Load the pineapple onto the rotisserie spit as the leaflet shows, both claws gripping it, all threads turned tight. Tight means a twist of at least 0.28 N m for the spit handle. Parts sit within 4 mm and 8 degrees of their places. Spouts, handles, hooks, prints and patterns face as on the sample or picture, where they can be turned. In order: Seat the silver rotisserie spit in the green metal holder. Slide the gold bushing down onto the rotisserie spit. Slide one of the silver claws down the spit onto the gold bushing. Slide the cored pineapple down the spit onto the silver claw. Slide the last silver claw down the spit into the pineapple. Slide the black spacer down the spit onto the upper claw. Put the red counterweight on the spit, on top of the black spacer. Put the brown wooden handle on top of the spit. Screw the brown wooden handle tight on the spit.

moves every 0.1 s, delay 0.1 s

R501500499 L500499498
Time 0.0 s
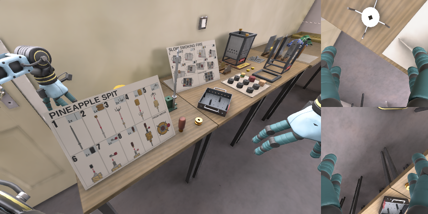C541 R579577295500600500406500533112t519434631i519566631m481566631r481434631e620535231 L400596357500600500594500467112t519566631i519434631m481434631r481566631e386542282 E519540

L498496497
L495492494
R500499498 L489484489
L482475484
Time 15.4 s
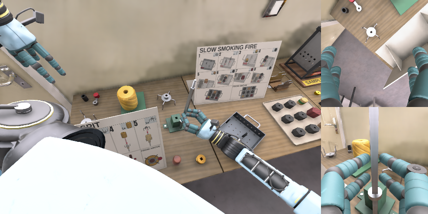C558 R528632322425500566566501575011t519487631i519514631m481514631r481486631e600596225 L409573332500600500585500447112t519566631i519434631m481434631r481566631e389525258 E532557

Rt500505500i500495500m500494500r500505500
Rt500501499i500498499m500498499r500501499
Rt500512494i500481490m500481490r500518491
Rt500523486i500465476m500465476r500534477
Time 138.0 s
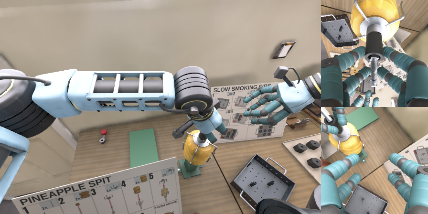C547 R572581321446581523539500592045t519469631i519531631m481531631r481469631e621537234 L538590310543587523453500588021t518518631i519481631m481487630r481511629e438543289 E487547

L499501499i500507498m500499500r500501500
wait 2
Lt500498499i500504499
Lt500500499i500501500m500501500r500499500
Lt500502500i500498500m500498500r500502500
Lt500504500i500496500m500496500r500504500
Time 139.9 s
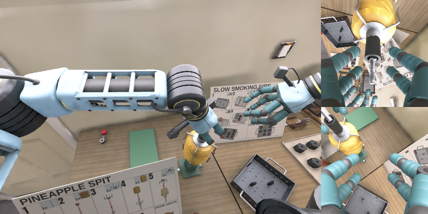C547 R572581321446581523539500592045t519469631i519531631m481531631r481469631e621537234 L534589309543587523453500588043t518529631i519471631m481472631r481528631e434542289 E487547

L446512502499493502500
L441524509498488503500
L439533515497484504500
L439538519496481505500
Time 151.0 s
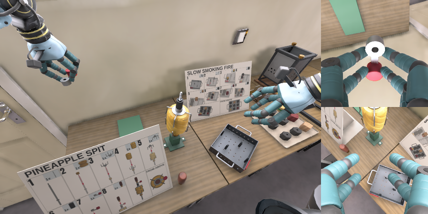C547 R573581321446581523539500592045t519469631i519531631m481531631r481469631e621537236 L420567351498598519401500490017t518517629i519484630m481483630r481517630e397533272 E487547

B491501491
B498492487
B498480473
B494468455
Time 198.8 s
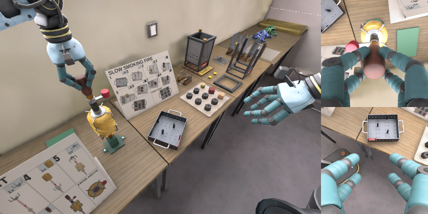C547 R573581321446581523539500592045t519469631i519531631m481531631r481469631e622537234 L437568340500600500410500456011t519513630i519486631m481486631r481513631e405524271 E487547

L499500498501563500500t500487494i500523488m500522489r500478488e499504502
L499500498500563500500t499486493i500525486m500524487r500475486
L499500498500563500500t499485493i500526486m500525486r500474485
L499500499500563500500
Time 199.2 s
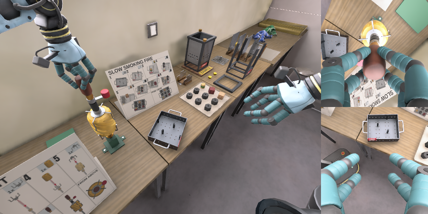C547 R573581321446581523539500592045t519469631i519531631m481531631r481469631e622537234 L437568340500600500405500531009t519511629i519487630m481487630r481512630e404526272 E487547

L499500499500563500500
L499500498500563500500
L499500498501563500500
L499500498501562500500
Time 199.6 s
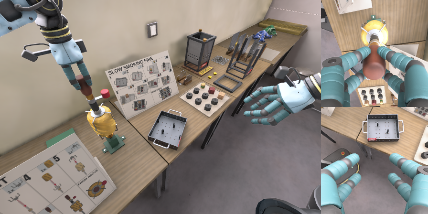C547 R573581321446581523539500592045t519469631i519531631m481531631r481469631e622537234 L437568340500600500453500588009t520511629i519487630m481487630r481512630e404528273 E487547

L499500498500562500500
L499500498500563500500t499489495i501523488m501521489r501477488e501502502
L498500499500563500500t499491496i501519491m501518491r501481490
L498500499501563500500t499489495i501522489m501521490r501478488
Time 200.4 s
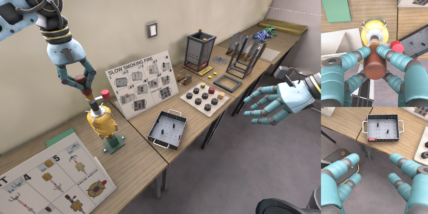C547 R573581321446581523539500592045t519469631i519531631m481531631r481469631e622537234 L437569340500600500586500550007t521510629i519486630m481491629r481512630e403532274 E487547

L499499500500543499500t497488494i500526486m500520488r500474486
hold
hold
hold
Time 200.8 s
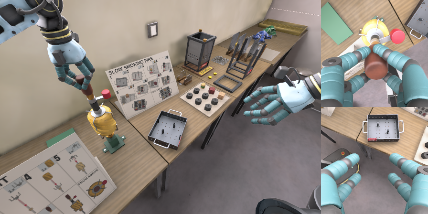C547 R573581321446581523539500592045t519469631i519531631m481531631r481469631e622537234 L437569340500600500600500508003t524505627i519487630m481496628r481510630e403533275 E487547

hold
L500498500501516500500
L500498500501530500500
L500498500500540500500
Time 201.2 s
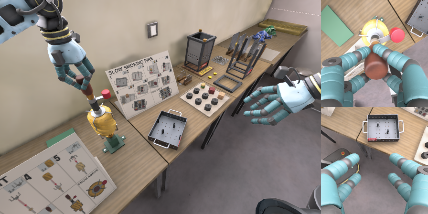C547 R573581321446581523539500592045t519469631i519531631m481531631r481469631e622537234 L436569340500600500600500498002t524504627i519486630m481498627r481510630e403533275 E487547

L501498501500540500500
L501498501501529499500m500512491
L502497501501517499500
hold
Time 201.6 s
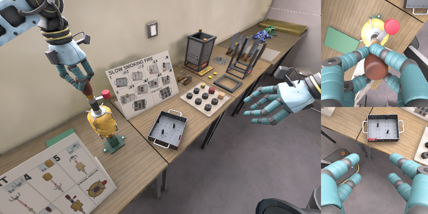C547 R573581321446581523539500592045t519469631i519531631m481531631r481469631e622537234 L436569340500600499592500460000t525501626i519486630m481501626r481510630e403534275 E487547

hold
hold
L501497500501480500500i500528485m500510492r500474485e500495498
L501497500501458500500t493496497i500529484m500511491r500473484
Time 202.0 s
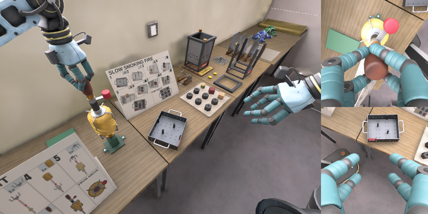C547 R573581321446581523539500592045t519469631i519531631m481531631r481469631e622537234 L436569340499600499591500459000t525501626i519486630m481501626r481511630e403534275 E487547

L502497500501442500500t493495496
L501497500501437499500
L501497499502435500500t494492496i500524487m500513492r500479487
L501497500501434500500t494489494i500527484m500516489r500476484
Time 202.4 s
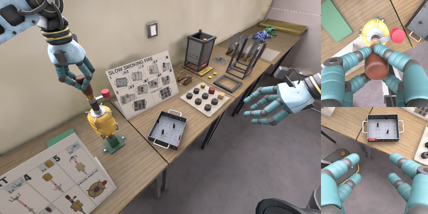C547 R573581321446581523539500592045t519469631i519531631m481531631r481469631e622537234 L437569340500600499597500524002t524506627i519488630m481497627r481508630e403533274 E487547

L501497500501433500500
L500497500500433500500i500527484e503492498
L499497499500433500500
L498497499500434500500
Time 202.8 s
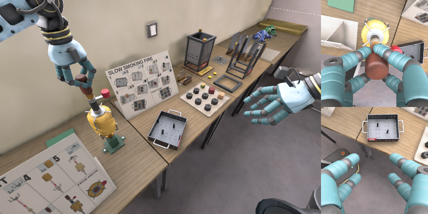C547 R573581321446581523539500592045t519469631i519531631m481531631r481469631e622537234 L437569340500600500550500586002t524506627i519488630m481497626r481508630e403532274 E487547

L498497499501434500500
L498497499500434500500
L498497499500434500500
L498497499500434500500
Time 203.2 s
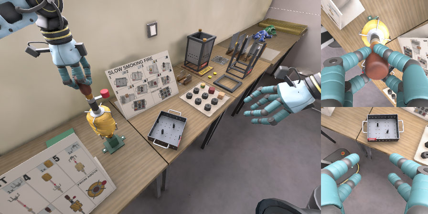C547 R573581321446581523539500592045t519469631i519531631m481531631r481469631e622537234 L437569340500600500474500596002t524506627i519488630m481497626r481508630e403529273 E487547

L498497498500434500500
L498497498500434500500
L498497498500434500500e504491498
L498497498500438500500
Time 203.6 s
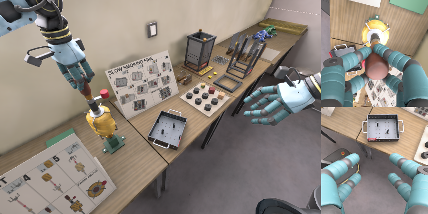C547 R573581321446581523539500592045t519469631i519531631m481531631r481469631e622537233 L437569340500600500418500557002t524506627i519488630m481497626r481508630e403528272 E487547

L499497497500457500500
L499497497
hold
L499497497500499500500
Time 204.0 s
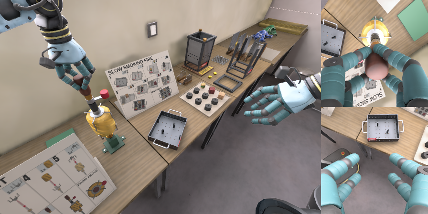C547 R573581320446581523539500592045t519469631i519531631m481531631r481469631e622537233 L437569340500600500400500502002t524506627i519488630m481497626r481508630e404526271 E487547

hold
L499497497
Lt495490494m500515490r500477484
Lt495496498i500517491m500506496r500486491
Lt495510502i500499499m500488503r500505499
Lt495521504i500485501m500475505r500519501
Lt495524503i500482501m500472505r500522501
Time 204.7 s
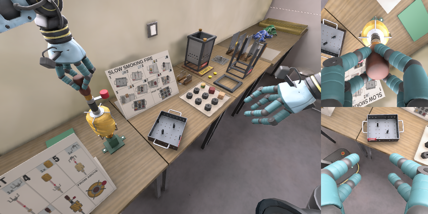C547 R573581320446581523539500592045t519469631i519531631m481531631r481469631e622537233 L437569340500600500400500502007t524509628i519487630m481493627r481510630e404526271 E487547

Lt495521502i500484501r500521501
Lt497508500i500493500m500492500r500510500
Lt499500500i500498500m500498500r500502500
L500500500t500497500
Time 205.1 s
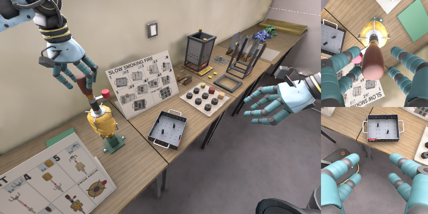C547 R573581321446581523539500592045t519469631i519531631m481531631r481469631e622537234 L437568340500600500400500502045t518532631i519471631m481471631r481531631e404525272 E487547

L500496499r500498500
L500491498
L499483498500501500500
L500478498500504500500
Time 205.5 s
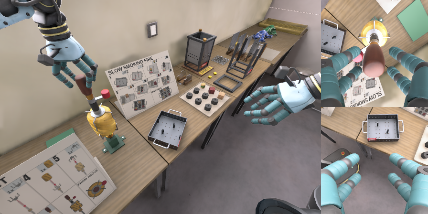C547 R573581321446581523539500592045t519469631i519531631m481531631r481469631e622537233 L437566340500600500400500502043t518529631i519471631m481471631r481530631e405525271 E487547

L501479500500514500500
L503484501500525500500
L504491502500537500500
L504496502501545500500
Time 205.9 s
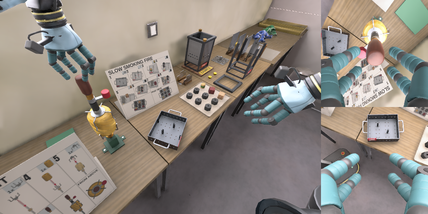C547 R573581321446581523539500592045t519469631i519531631m481531631r481469631e622537234 L437560341500600500402500522043t518529631i519471631m481471631r481529631e407523272 E487547

L505499502501549500500
L505500502500551500500
L505499502500551500500
L506500502500551500500
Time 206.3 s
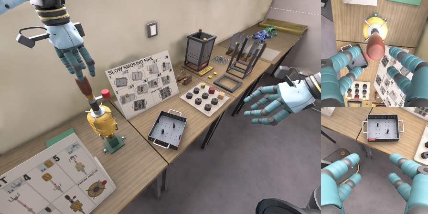C547 R573581321446581523539500592045t519469631i519531631m481531631r481469631e622537234 L440559342500600500432500573043t518529631i519471631m481471631r481529631e409524274 E487547

L506500502501551500500
L506500502501551500500
L505499502500551500500
L505499502500551500500
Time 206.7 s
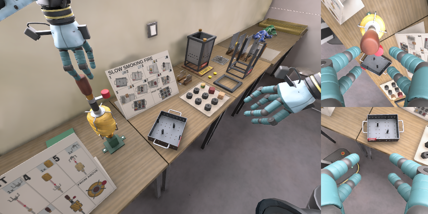C547 R573581321446581523539500592045t519469631i519531631m481531631r481469631e622537234 L442559344500600500488500599043t518529631i519471631m481471631r481529631e411526276 E487547

L505499502500551500500
L506500502500551500500e507500503
L505500502500551499500
L506500502501551499500
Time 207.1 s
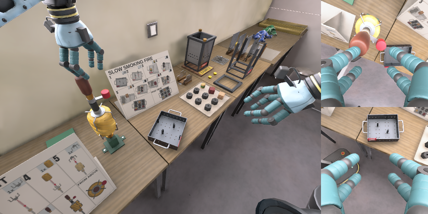C547 R573581321446581523539500592045t519469631i519531631m481531631r481469631e622537233 L444559345500600500549501587043t518529631i519471631m481471631r481529631e414527278 E487547

L505500502501551499500
L505500503501551500500
L505499503500551500500
L506499502500552500500
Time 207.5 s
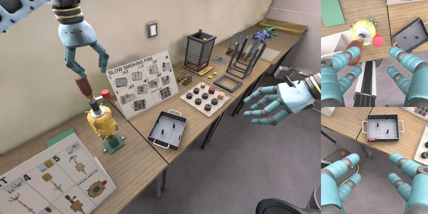C547 R573581321446581523539500592045t519469631i519531631m481531631r481469631e622537234 L446560346500600500591500542043t518529631i519471631m481471631r481529631e416528279 E487547

L506499502501551500500
L506500502501551500500
L505500502500551500500
L505500502500551500500
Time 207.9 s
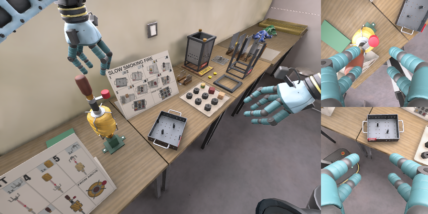C547 R573581321446581523539500592045t519469631i519531631m481531631r481469631e622537233 L449559348500600500598500480043t518529631i519471631m481471631r481529631e418529281 E487547

L505500502500551500500
L505501502500549500500
L504507501500541500500
L503515501501531499500
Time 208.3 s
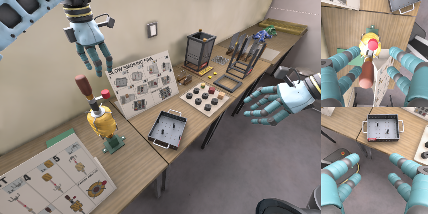C547 R573581321446581523539500592045t519469631i519531631m481531631r481469631e622537233 L451560349500600500574500432043t518529631i519471631m481471631r481529631e422529282 E487547

L501526500501518499500
L499533499
L499537498500502500500
L499538498
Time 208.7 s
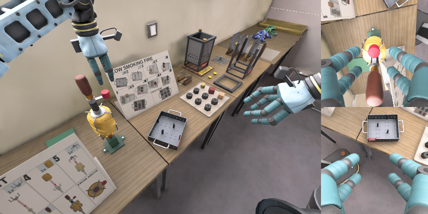C547 R573581321446581523539500592045t519469631i519531631m481531631r481469631e622537234 L452569350500600500552500414043t518529631i519471631m481471631r481529631e419533283 E487547

L499537498
L499535498
L499528498
L499520498
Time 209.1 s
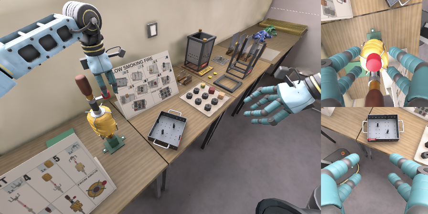C547 R573581321446581523539500592045t519469631i519531631m481531631r481469631e622537233 L452582349500600500552500414043t518529631i519471631m481471631r481529631e415540283 E487547

L499510498
Lt500495500i500505500m500505500r500495500
hold
Lt500495500m500505500r500495500
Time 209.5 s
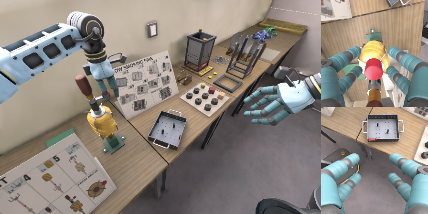C547 R573581321446581523539500592045t519469631i519531631m481531631r481469631e622537233 L452586349500600500551500414038t518527631i519473631m481473631r481527631e414542283 E487547

Lt500495500i500504500m500505500r500495500
Lt500497499i500505499m500506499r500495499
Lt500488496i500519494m500519494r500481494
L499499499500499500500t500496499i500506499m500506499r500494499
